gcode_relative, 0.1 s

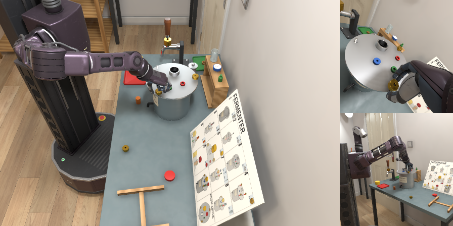R 490 18 942, -1 -1 -100, 70 71 -1, 34, tips 12 16 105, 20 62 105, 5 63 105, -8 33 55, -18 32 49. Base. Camera 906 -641 1722, -31 57 -76, 87 49 1

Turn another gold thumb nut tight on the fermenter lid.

G91 G1 X0.0 Y0.0 Z0.0 A0.0 B-0.2 C3.0 S34.4
